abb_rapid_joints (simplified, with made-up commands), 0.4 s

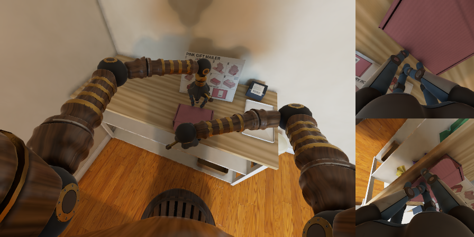R joints 26 69 -113 130 37 -99 116, 490 0 878, 42 -6 -91, 90 -12 42, 0, tips 0 26 162, 32 5 190, -1 36 190, -32 4 190. L joints 16 80 -99 79 82 -79 58, 726 -31 904, 0 0 -100, -99 13 0, 0, tips 0 -28 160, 32 -5 189, -1 -36 190, -24 -4 188. Torso joints 374. Base. Head 8 55. Camera 109 10 1608, 57 8 -82, 14 -99 0
T_ROB_R: MoveAbsJ [25.7,68.8,-112.7,129.8,36.7,-98.6,115.5], v10, fine, tool0;
T_ROB_R: g_MoveTo 0.0;
T_ROB_R: Set_thumb [0.0,26.5,161.5];
T_ROB_R: Set_index [32.4,4.8,190.0];
T_ROB_R: Set_middle [-1.1,35.8,190.4];
T_ROB_R: Set_ring [-31.7,3.6,189.6];
T_ROB_L: MoveAbsJ [15.7,80.5,-99.2,79.4,82.2,-79.2,57.9], v10, fine, tool0;
T_ROB_L: g_MoveTo 0.0;
T_ROB_L: Set_thumb [0.0,-27.8,160.3];
T_ROB_L: Set_index [31.8,-4.8,189.2];
T_ROB_L: Set_middle [-1.3,-36.0,190.1];
T_ROB_L: Set_ring [-24.1,-3.7,188.2];
Set_torso [374.3];
Set_base [0.0,0.0,0.0];
Set_head [8.0,54.9];

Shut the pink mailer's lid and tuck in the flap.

T_ROB_R: MoveAbsJ [24.0,66.9,-119.9,126.9,26.8,-97.5,118.9], v150, fine, tool0;
T_ROB_R: Set_thumb [0.0,28.3,159.7];
T_ROB_R: Set_index [32.3,4.8,190.0];
T_ROB_R: Set_middle [-1.0,26.5,188.4];
T_ROB_R: Set_ring [-31.6,3.6,189.6];
T_ROB_L: MoveAbsJ [15.2,80.1,-99.3,78.2,81.9,-78.8,57.2], v20, fine, tool0;
T_ROB_L: Set_thumb [0.0,-28.8,159.3];
T_ROB_L: Set_index [32.0,-5.4,189.3];
T_ROB_L: Set_middle [-1.3,-34.4,189.3];
T_ROB_L: Set_ring [-32.1,-3.6,189.4];
Set_base [0.0,0.1,0.0];
Set_head [8.2,54.9];
